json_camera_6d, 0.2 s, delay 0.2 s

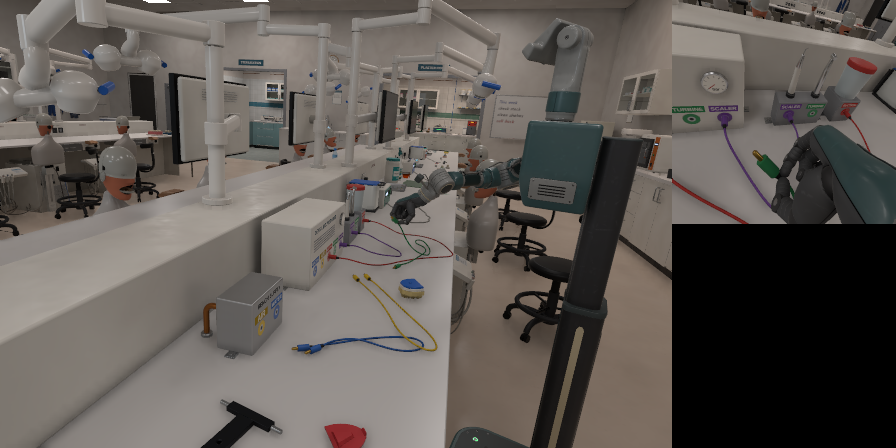R 228 4 1496, -35 94 0, -64 -24 73, 0, tips 18 36 106, 19 51 108, 7 44 66, -10 41 59, -22 41 54. Base. Camera 1385, 6 -96 -27
{"arm": {"position": [0.228, 0.004, 1.496], "rotation": [-0.688, -0.253, -0.680, -0.638, -0.237, 0.733], "gripper": 0.000, "thumb": [0.018, 0.036, 0.106], "index": [0.019, 0.051, 0.108], "middle": [0.007, 0.044, 0.066], "ring": [-0.010, 0.041, 0.059], "little": [-0.022, 0.041, 0.054]}, "base": [0.000, 0.000, 0.000]}

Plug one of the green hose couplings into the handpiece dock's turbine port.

{"arm": {"position": [0.225, -0.013, 1.589], "rotation": [-0.840, -0.404, -0.363, -0.271, -0.269, 0.924], "gripper": 0.000, "thumb": [0.018, 0.039, 0.105], "index": [0.020, 0.049, 0.106], "middle": [0.007, 0.044, 0.067], "ring": [-0.010, 0.041, 0.059], "little": [-0.021, 0.041, 0.053]}, "base": [0.000, 0.000, 0.000]}
